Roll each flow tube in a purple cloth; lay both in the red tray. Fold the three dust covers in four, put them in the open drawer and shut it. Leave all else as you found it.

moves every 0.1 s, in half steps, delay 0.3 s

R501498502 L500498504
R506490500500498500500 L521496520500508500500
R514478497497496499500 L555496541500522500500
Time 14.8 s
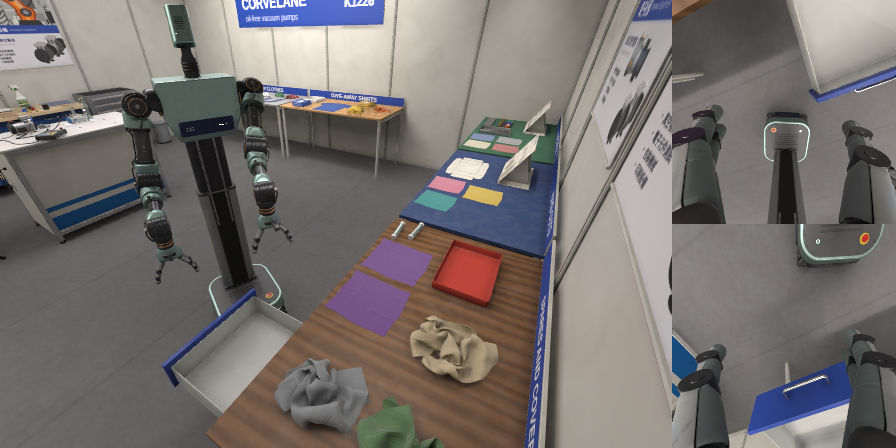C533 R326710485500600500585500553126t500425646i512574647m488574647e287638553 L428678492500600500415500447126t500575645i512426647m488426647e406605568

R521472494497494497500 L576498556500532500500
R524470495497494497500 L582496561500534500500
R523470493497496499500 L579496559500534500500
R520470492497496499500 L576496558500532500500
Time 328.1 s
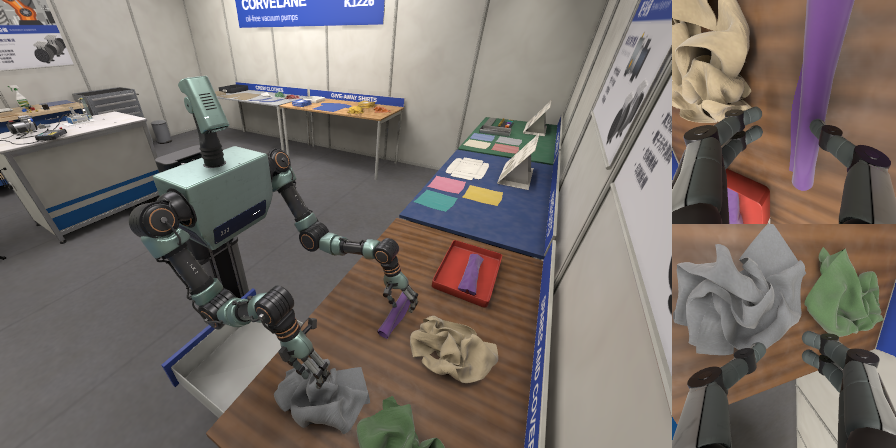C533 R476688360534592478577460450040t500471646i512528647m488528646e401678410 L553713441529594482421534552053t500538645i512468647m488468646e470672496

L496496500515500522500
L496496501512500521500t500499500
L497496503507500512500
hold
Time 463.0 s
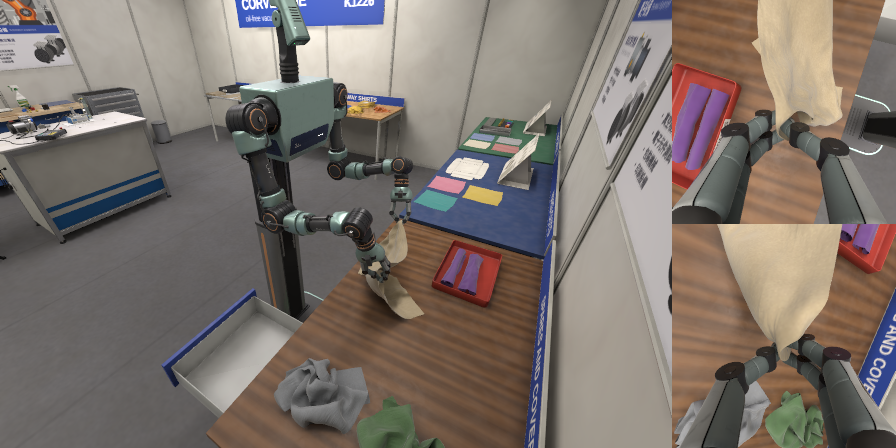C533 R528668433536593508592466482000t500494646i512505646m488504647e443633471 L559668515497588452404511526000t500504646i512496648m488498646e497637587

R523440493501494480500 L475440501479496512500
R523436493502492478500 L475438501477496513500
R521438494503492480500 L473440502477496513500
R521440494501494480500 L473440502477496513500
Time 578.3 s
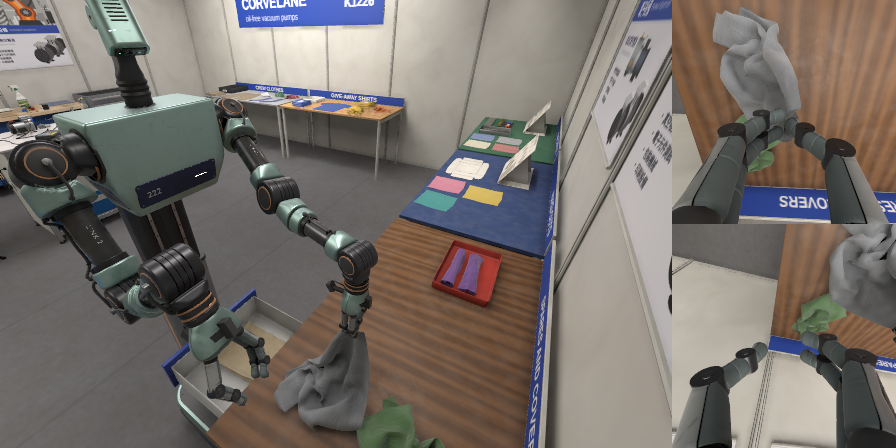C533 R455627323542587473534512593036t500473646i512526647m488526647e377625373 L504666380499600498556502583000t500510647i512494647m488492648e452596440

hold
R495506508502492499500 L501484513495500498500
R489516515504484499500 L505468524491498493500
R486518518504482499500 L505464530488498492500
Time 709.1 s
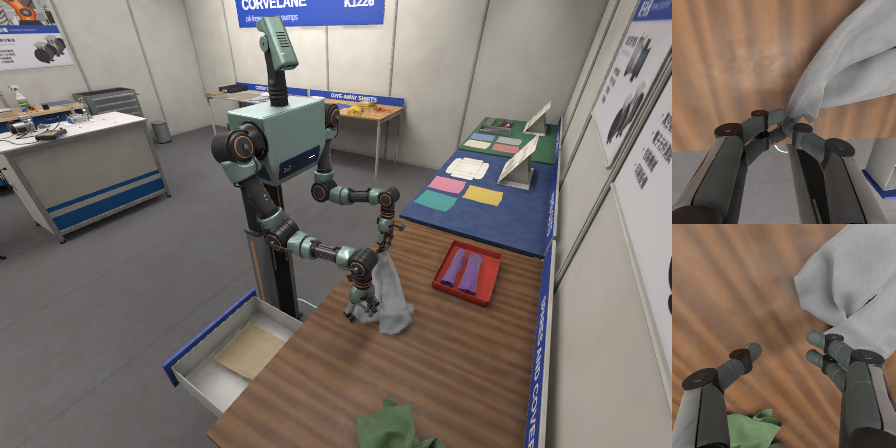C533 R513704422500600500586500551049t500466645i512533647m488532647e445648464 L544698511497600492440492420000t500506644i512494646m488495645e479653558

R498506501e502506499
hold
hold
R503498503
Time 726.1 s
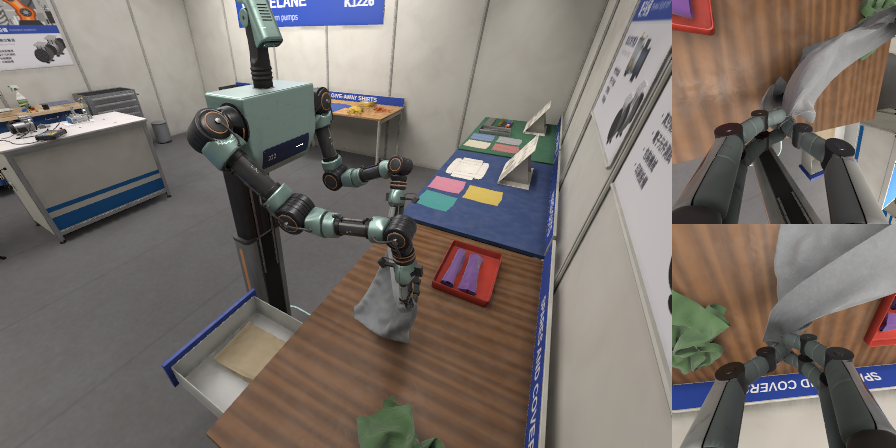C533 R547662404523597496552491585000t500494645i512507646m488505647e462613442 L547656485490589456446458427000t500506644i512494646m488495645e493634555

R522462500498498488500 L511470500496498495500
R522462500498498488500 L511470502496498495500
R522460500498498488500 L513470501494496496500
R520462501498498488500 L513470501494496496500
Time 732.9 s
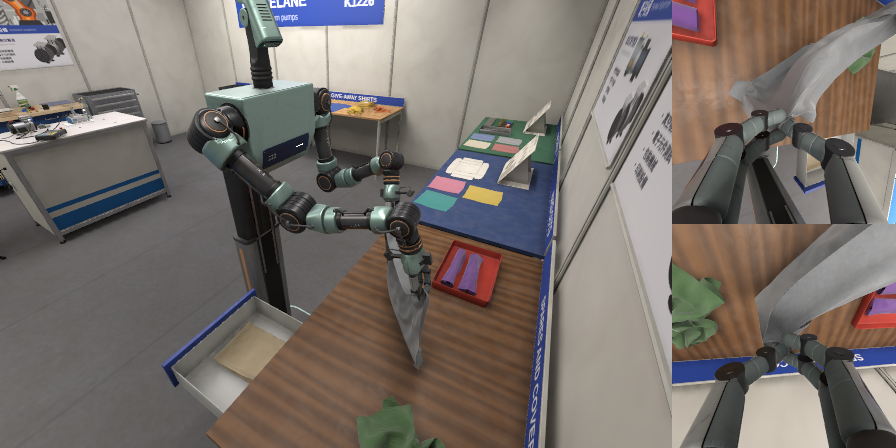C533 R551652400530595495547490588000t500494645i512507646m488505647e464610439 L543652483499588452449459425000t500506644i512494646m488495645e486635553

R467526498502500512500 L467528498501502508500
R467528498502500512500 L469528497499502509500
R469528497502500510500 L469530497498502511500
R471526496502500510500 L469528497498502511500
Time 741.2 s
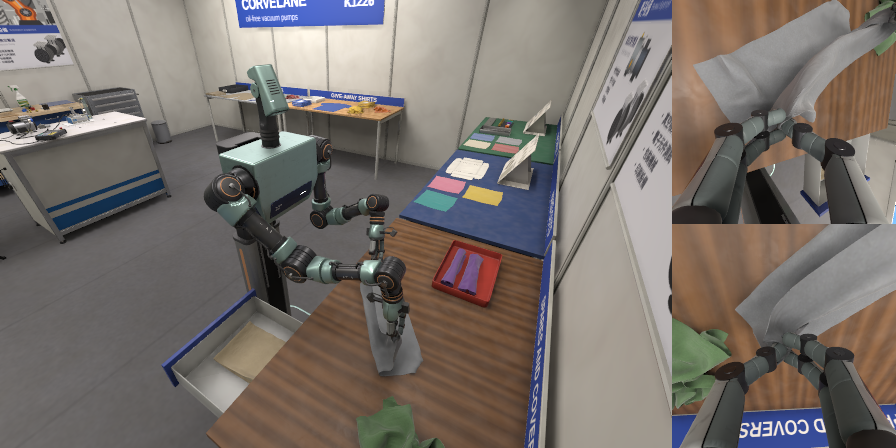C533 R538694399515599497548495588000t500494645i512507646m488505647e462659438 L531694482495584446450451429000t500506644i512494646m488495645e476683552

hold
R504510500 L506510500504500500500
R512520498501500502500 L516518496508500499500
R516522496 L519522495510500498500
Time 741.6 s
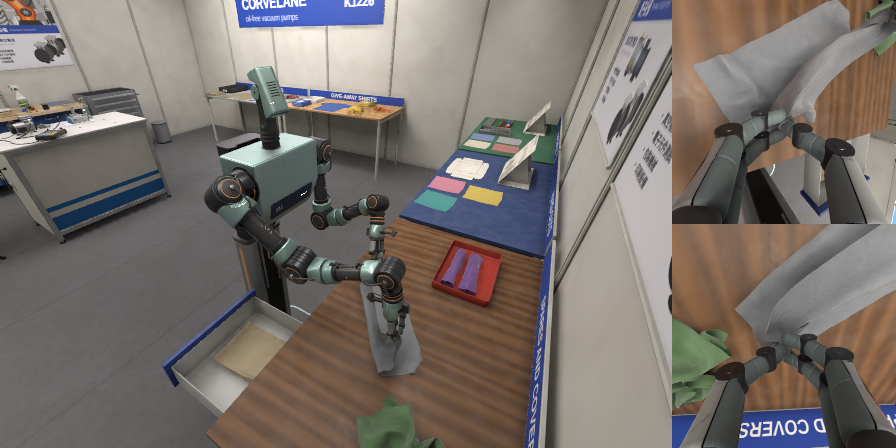C533 R538694399515599497548495588000t500494645i512507646m488505647e462659438 L531694482495584446450451429000t500506644i512494646m488495645e477684551

R515522494501500502500 L517522495510500498500
R516522496501500502500 L518520497510498498500
R516520496501500502500 L516520498510498498500
R514520499501500502500 L518522497510500498500
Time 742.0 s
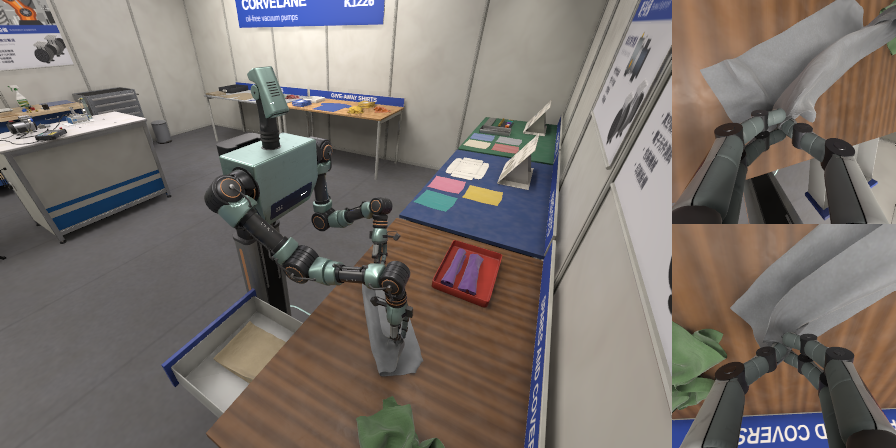C533 R541698398514599498548495587000t500494645i512507646m488505647e464658437 L535698481495587451449455426000t500506644i512494646m488495645e478684548

R514520497501500502500 L518522497510500498500
R514522497501500502500 L517520495509500496500
R516522496 L517520495509500496500
R514522497499500498500 L518522497513500499500
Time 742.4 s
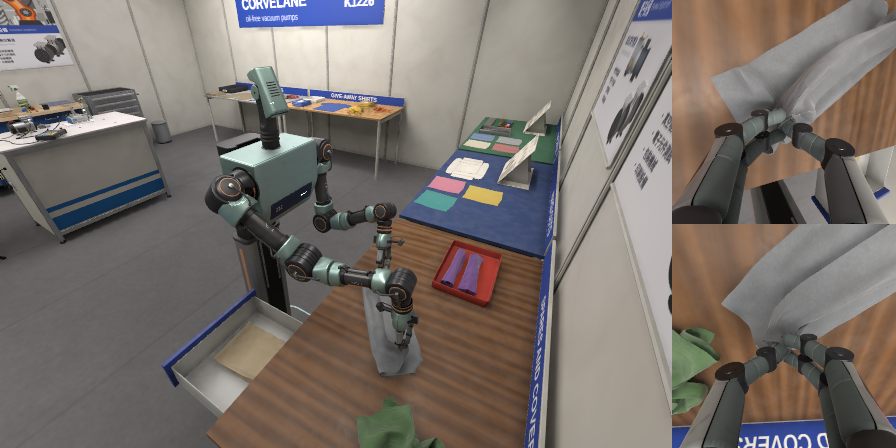C533 R544703397512599498548496587000t500494645i512507646m488505647e466654435 L539703480496591458449462423000t500506644i512494646m488495645e480684544

R514524497499500496500 L520524496513500501500
R516524496498500494500 L519524495513500499500
R516524498498500494500 L522522496513500499500
R514524499497500493500 L520522496515500501500
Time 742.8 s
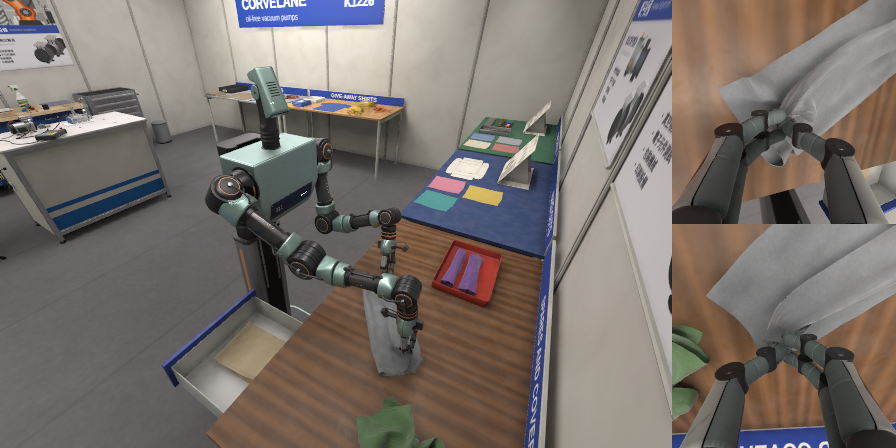C533 R548709396512599498548496587000t500494645i512507646m488505647e469649432 L544709479497594466449469420000t500506644i512494646m488496645e483683540

R514524497497500493500 L520524496515500501500
R514524497498500494500 L519524495513500499500
R514520497498500494500e523454482 L519522495511500500500
R506512500e515466488 L510512498506500500500
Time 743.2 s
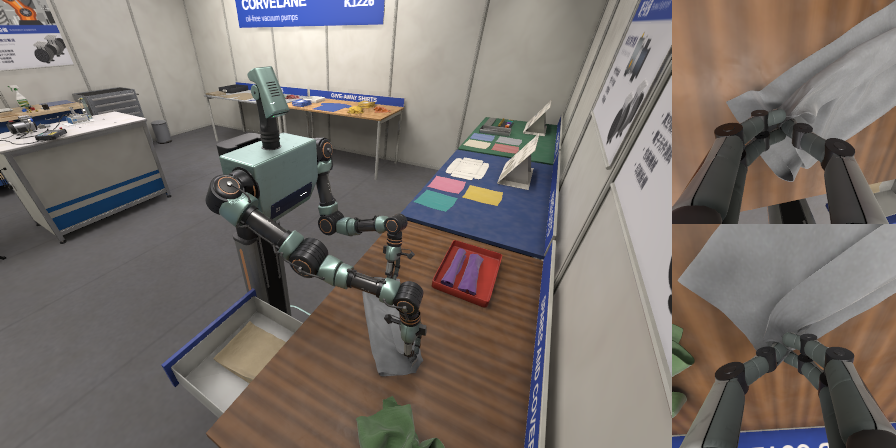C533 R552715395516599497548495588000t500494645i512507646m488505647e471646431 L549714478496597476449477417000t500506644i512494646m488496645e487681535

Re507484495 L503502501
L498496501502500499500
hold
hold
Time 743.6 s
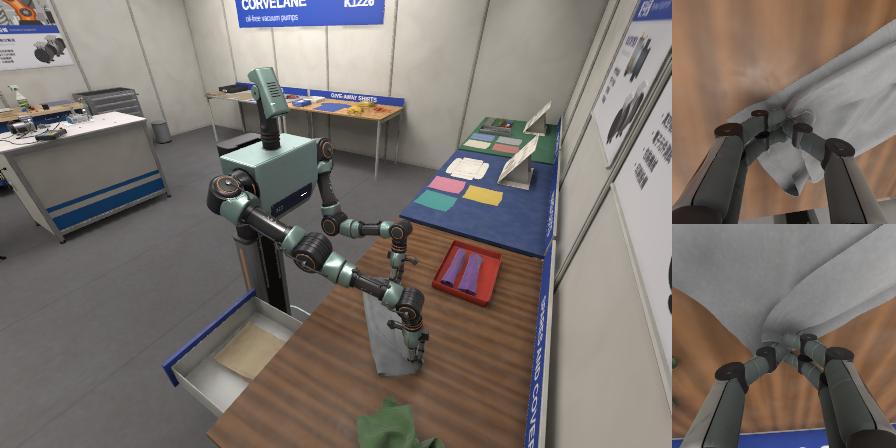C533 R556719394519598496548495588000t500494645i512507646m488505647e474638428 L552718478496598483449483416000t500506644i512494646m488496645e490680531

L498500501
hold
hold
L499500503
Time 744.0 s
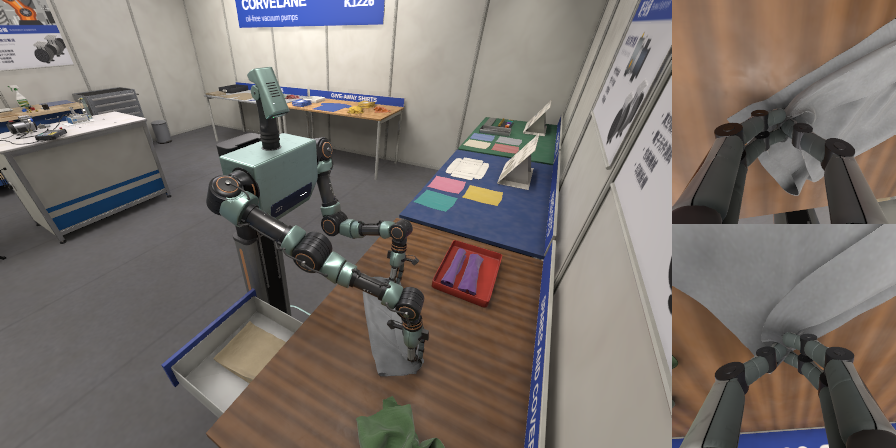C533 R555719394519598496548495588000t500494645i512507646m488505647e474638428 L552718478496599483449484416000t500506644i512494646m488496645e490679531

hold
hold
hold
R494494502 L498496501
R494486502e502486499 L498488501e504490499
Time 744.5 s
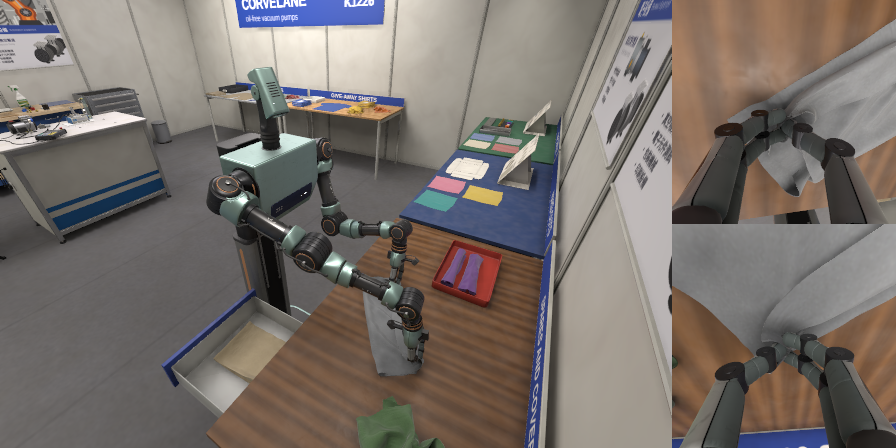C533 R555719394519598496548495588000t500494645i512507646m488505647e474638428 L552719478496599483449484416000t500506644i512494646m488496645e490679531

R494476502e503470497 L498476501e504476499
R496462501e503458497 L498464501e504464499
R493454503e498464501 L498456501e504460499
R494444502e495472504 L498448501e506456498
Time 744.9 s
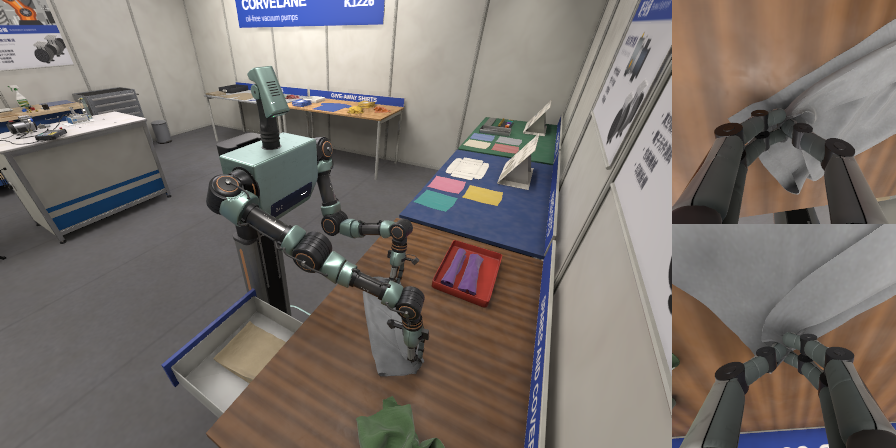C533 R555717394519598496548495588000t500494645i512507646m488505647e474638428 L552717478496599483449484416000t500506644i512494646m488496645e490679531

R495448504e497470503 L498448501e506458498
R495454504e500462500 L498456501e504460499
R494458502e502458499 L498460501e504460499
R496460501e503452497 L498462501e504458500
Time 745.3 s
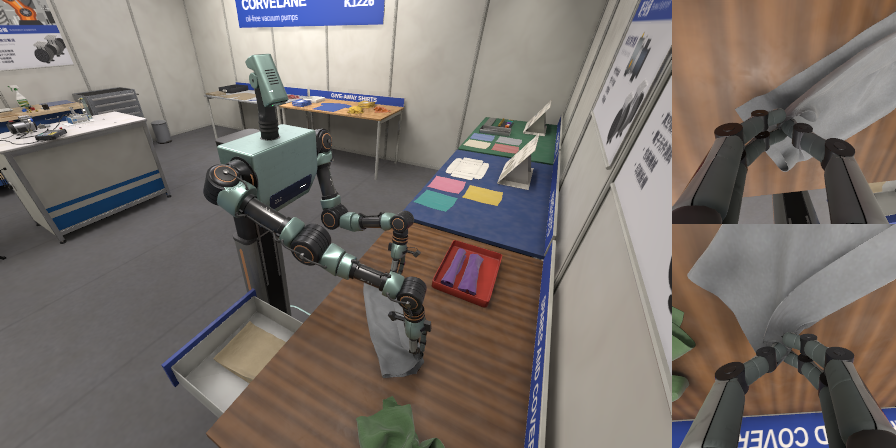C533 R555707394519598496548495588000t500494645i512507646m488505647e474631429 L552707478496599483449484416000t500506644i512494646m488496645e491671531

R494460502e501454497 L498460501e504460500
R494454502e502456499 L496456501e504458500
R494456502e501452497 L498458501e504458500
R494456502e503452497 L498460501e504458500
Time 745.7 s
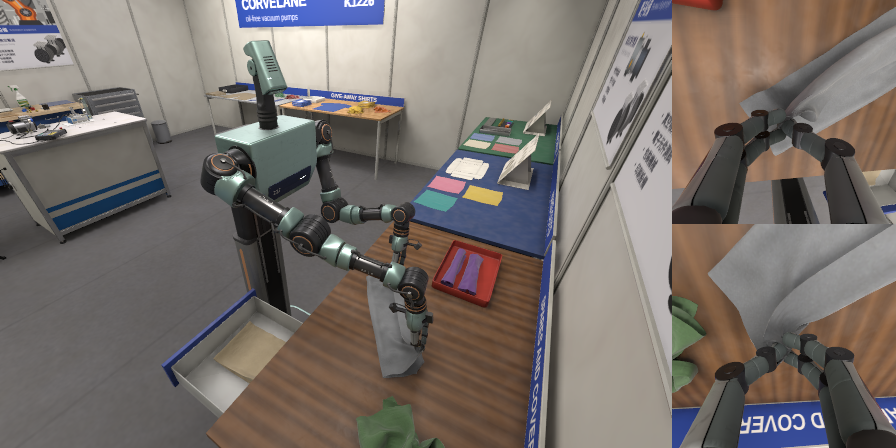C533 R555699394519598496548495588000t500494645i512507646m488505647e473623429 L552698478496599483449484416000t500506644i512494646m488496645e491662531

R496456501e501454497 L498458501e504458500
R494456502e502456499 L498456501e504460500
R494456502e501454497 L498458501e504458500
R494456502e503452497 L498458501e504458500
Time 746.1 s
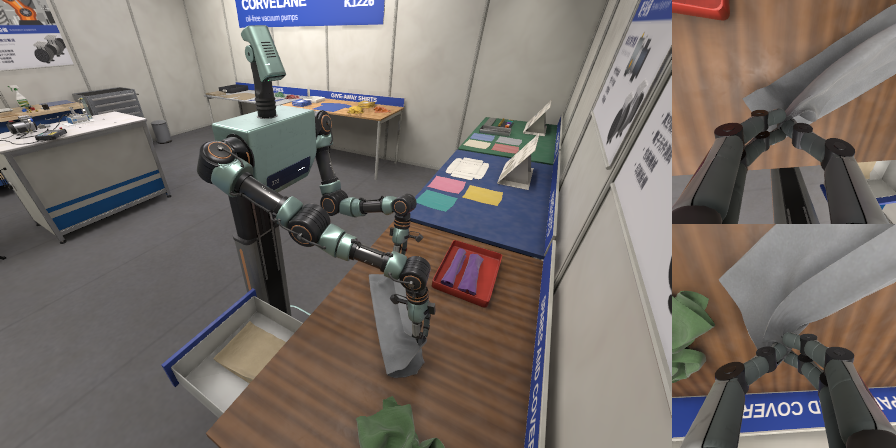C533 R555689394519598496548495588000t500494645i512507646m488505647e473614429 L552689478496599483449484416000t500506644i512494646m488496645e491653531

R494458502e503454497 L496458501e504460500
R494460502e503454497 L496460501e504460500
R494460502e503452497 L498462501e504460500
R494460502e505450496 L498464501e504460500
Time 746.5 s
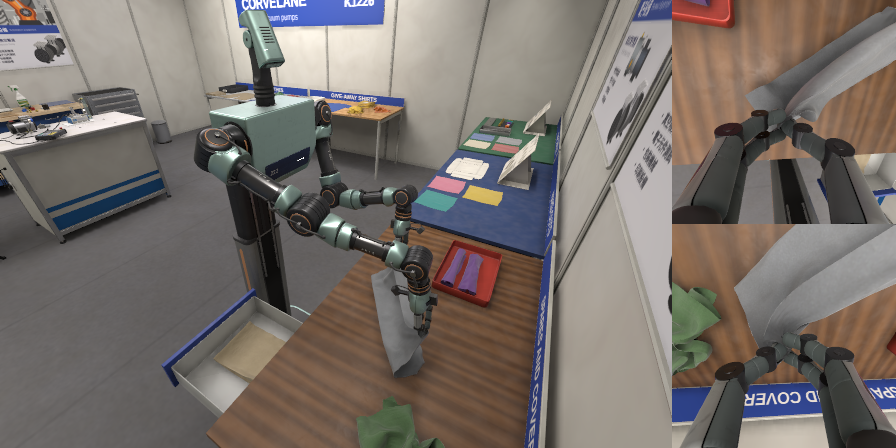C533 R555680394519598496548495588000t500494645i512507646m488505647e473605429 L552680478496599483449484416000t500506644i512494646m488496645e491644531

R497466503e508440493 L498468501e503460503
R495476504e508448493 L498478501e503470503
hold
hold
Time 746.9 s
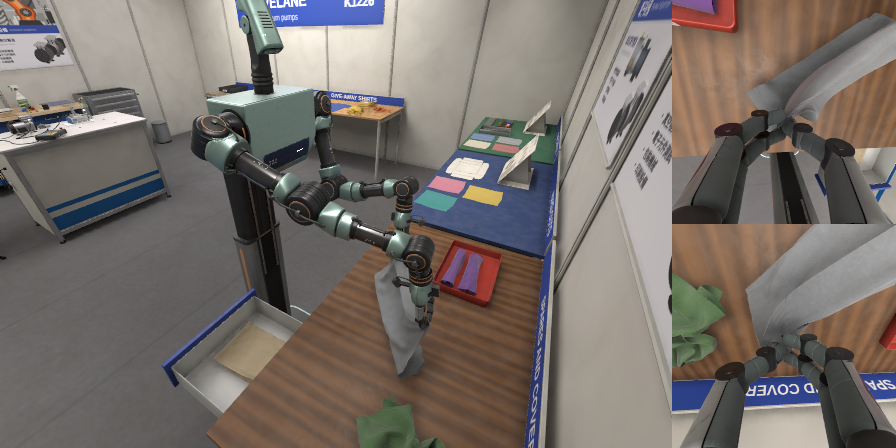C533 R555673394519598496548495588000t500494645i512507646m488505647e473596429 L552672478496599483449484416000t500506644i512494646m488496645e491635531

hold
L498496501
R494494502
hold
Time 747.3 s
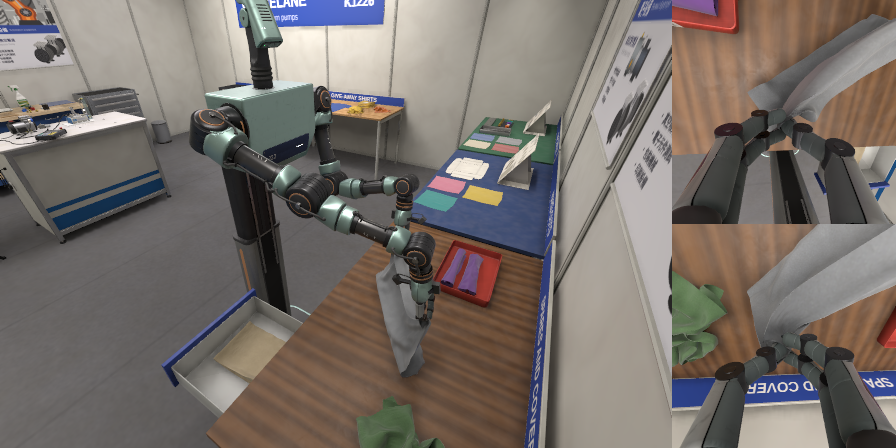C533 R555671395519598496548495588000t500494645i512507646m488505647e474590428 L552671478496599483449484416000t500506644i512494646m488496645e490631531

R494494502
hold
R494490500499502498500 L504492499497502499500
R493478494499504496500 L516480492496504495500
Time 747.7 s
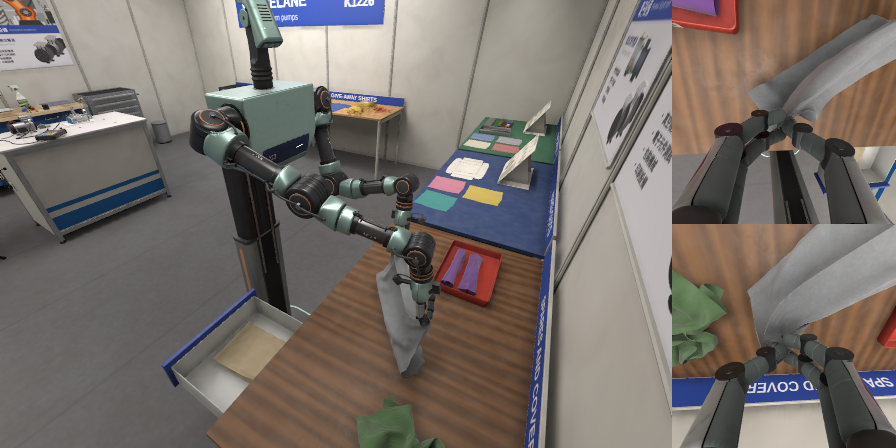C533 R555671394519598496548495588000t500494645i512507646m488505647e474590428 L552671478496599483449484416000t500506644i512494646m488496645e490631531

R492468490499506496500 L525468486495506493500
R491462488500506496500 L528464485495508491500
R492464490500506494500 L530464484496508491500
R494464490498508494500 L530464484496508491500
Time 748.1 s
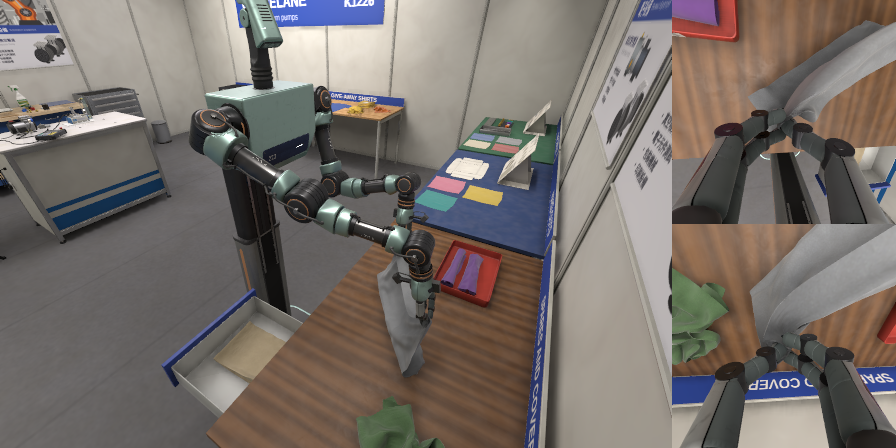C533 R555668393520598495550494587000t500494645i512507646m488505647e472595429 L555668476498598481447483417000t500506644i512494646m488496645e492631531

R493464488499508496500 L530464484495508491500
R493464488500506496500 L530466484494506490500
R494466490500506494500 L530466484494506490500
R494464490498506494500 L528464485495508491500
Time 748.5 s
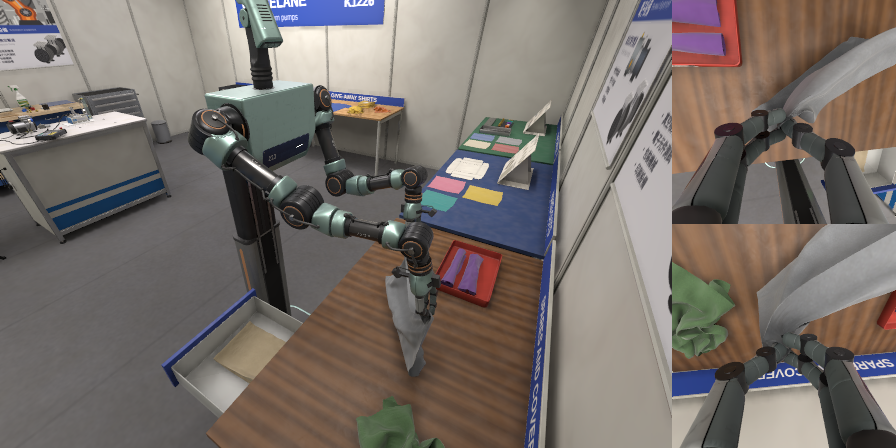C533 R555661390524597493554493584000t500494645i512507646m488505647e469600431 L562661472503598478441484421000t500506644i512494646m488496645e497629528

R496462489498506494500 L530464484495508491500
R496464489500506496500 L528466485495508491500
R494468490499508496500 L528468485496508491500
R496472489498508494500 L531472479498506490500
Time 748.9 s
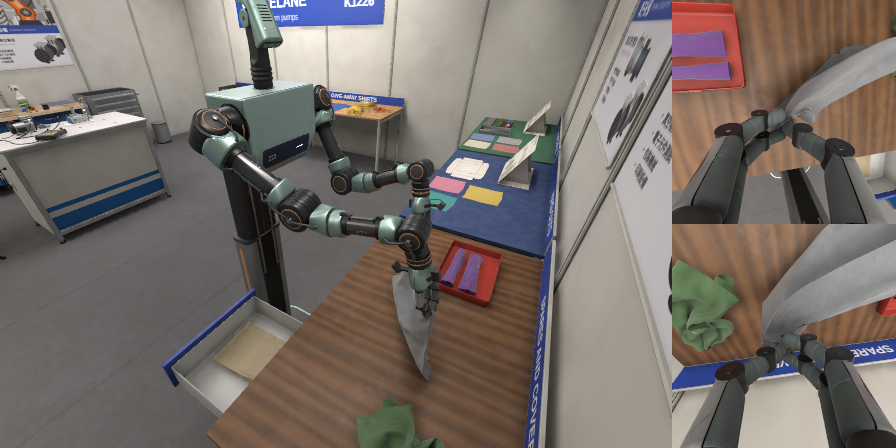C533 R554653387527596491558491581000t500494645i512507646m488505647e467603430 L569653468508596474435485425000t500506644i512494646m488496645e502626526

R495478491499506496500 L529476476502506489500
R494478490497506497500 L528478474504506488500
R496476489497506497500 L528478474505506490500
R495478491497506497500 L529476476503506490500
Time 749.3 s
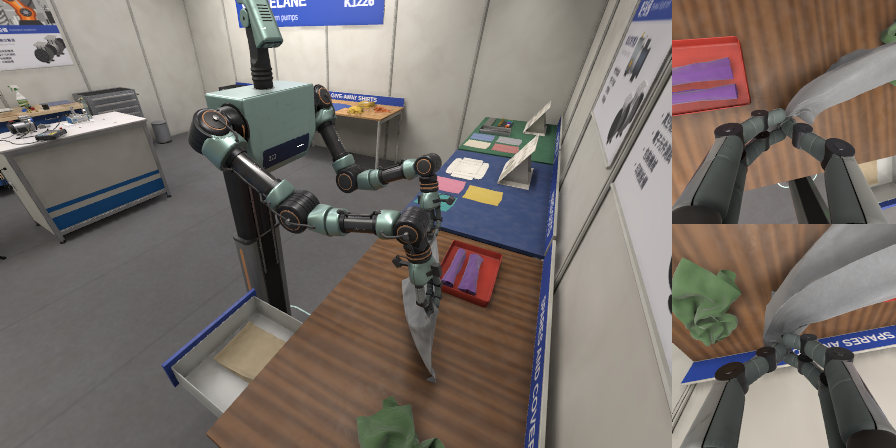C533 R554647385530595489562490578000t500494645i512507646m488505647e467604430 L577647464513595471431488429000t500506644i512494646m488496645e507622524

R496476491497508497500 L529476476502506489500
R495478493497508497500 L529478476504504488500
R496476491497506497500 L529478476504504488500
R495478491497506497500 L529478476504506488500
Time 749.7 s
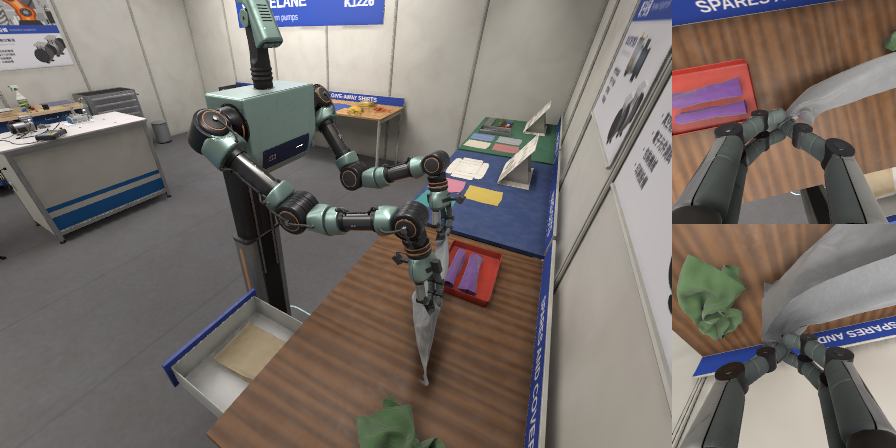C533 R553643382531594485565490575000t500494645i512507646m488505647e466604430 L584643458519595474427496432000t500506644i512494646m488496645e512617518

R494476490497506497500 L529478476505506490500
R495478491499506496500 L529478476503506490500
R496478491497508497500 L529476476502506489500
R496478491497508497500 L529476476504506488500
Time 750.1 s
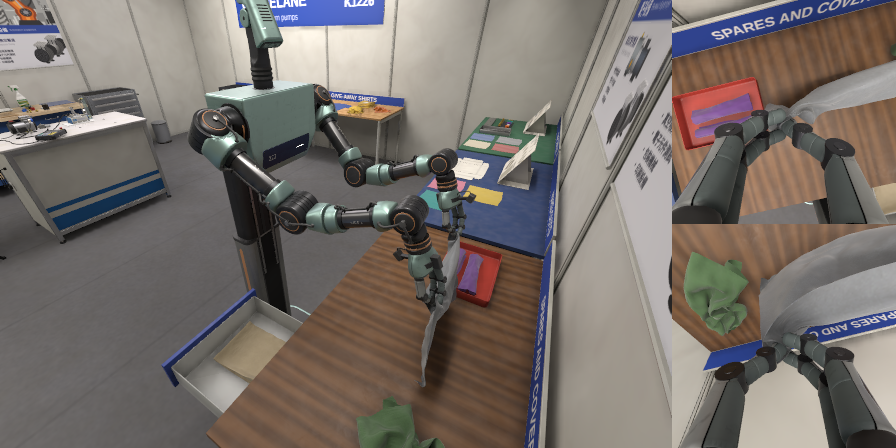C533 R553638380533593481569490572000t500494645i512507646m488505647e466604430 L591639452526593476424505435000t500506644i512494646m488496645e515611513

R496480495 L522480481503506490500
R497488497499502498500 L512488491
hold
hold
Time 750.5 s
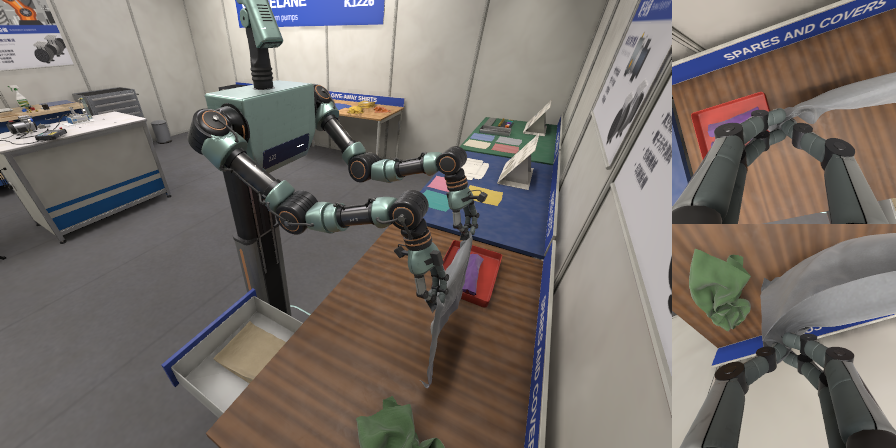C533 R552634377534591478572490568000t500494645i512507646m488505647e466604429 L598634446532592477422512439000t500506644i512494646m488496645e519604509

hold
hold
hold
L496496501
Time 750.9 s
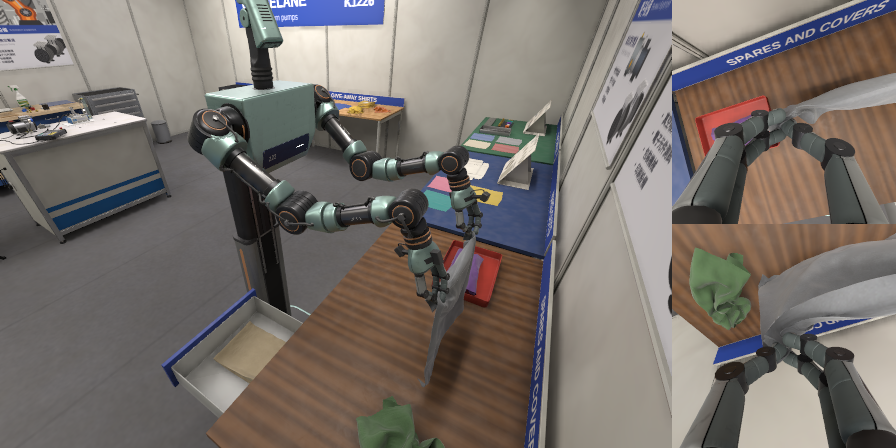C533 R552633377534591477573490568000t500494645i512507646m488505647e466603429 L599633446533591477421513440000t500506644i512494646m488496645e520602508

hold
L497496503
hold
hold
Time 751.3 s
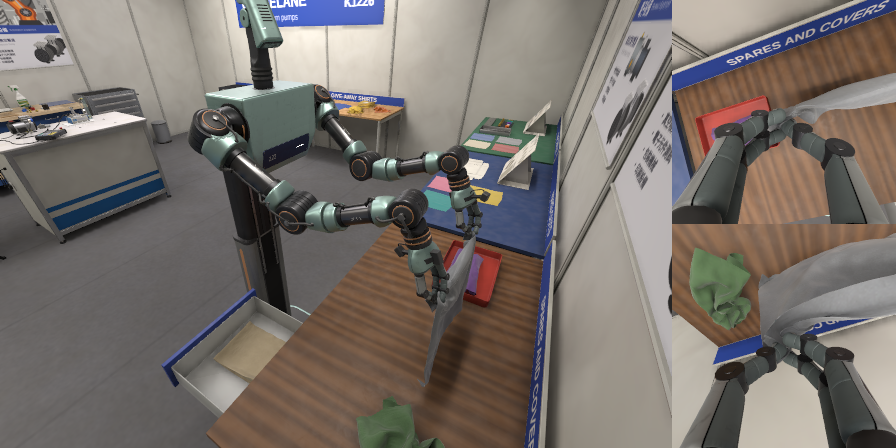C533 R552633377534591477573490568000t500494645i512507646m488505647e466603429 L599633446533591477421513440000t500506644i512494646m488496645e520603508

hold
hold
hold
hold
